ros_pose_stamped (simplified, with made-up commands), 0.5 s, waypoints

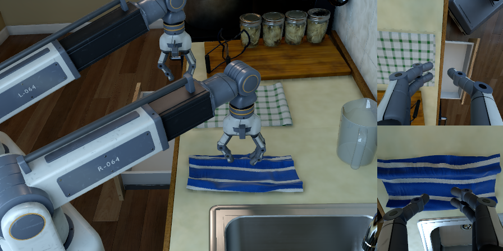R 563 -277 978, 1 -1 -100, 69 -72 2, 40, tips 0 -29 145, 12 28 146, -12 27 147. L 634 45 1068, -1 0 -100, -71 70 0, 26, tips 0 23 145, 12 -21 147, -12 -21 146. Camera -27 -782 1693, 50 61 -61, 73 -67 -7
right_pose: {position: {x: 0.5635, y: -0.2765, z: 0.9776}, orientation: {x: 0.929, y: 0.371, z: 0.003, w: 0.008}}
right_gripper: {position: 0.0398}
right_thumb: {thumb_x: 0.0000, thumb_y: -0.0292, thumb_z: 0.1453}
right_index: {index_x: 0.0115, index_y: 0.0279, index_z: 0.1464}
right_middle: {middle_x: -0.0115, middle_y: 0.0275, middle_z: 0.1465}
left_pose: {position: {x: 0.6340, y: 0.0449, z: 1.0681}, orientation: {x: 0.387, y: -0.922, z: 0.000, w: 0.004}}
left_gripper: {position: 0.0264}
left_thumb: {thumb_x: 0.0000, thumb_y: 0.0226, thumb_z: 0.1455}
left_index: {index_x: 0.0115, index_y: -0.0211, index_z: 0.1466}
left_middle: {middle_x: -0.0115, middle_y: -0.0208, middle_z: 0.1465}

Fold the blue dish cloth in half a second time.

right_pose: {position: {x: 0.5636, y: -0.2786, z: 0.9376}, orientation: {x: 0.926, y: 0.377, z: 0.005, w: 0.011}}
right_thumb: {thumb_x: 0.0000, thumb_y: -0.0286, thumb_z: 0.1455}
right_index: {index_x: 0.0115, index_y: 0.0291, index_z: 0.1468}
right_middle: {middle_x: -0.0115, middle_y: 0.0278, middle_z: 0.1466}
left_pose: {position: {x: 0.6342, y: 0.0450, z: 1.0686}, orientation: {x: 0.387, y: -0.922, z: 0.001, w: 0.004}}
left_gripper: {position: 0.0256}
left_thumb: {thumb_x: 0.0000, thumb_y: 0.0224, thumb_z: 0.1454}
left_index: {index_x: 0.0115, index_y: -0.0211, index_z: 0.1464}
left_middle: {middle_x: -0.0115, middle_y: -0.0212, middle_z: 0.1462}
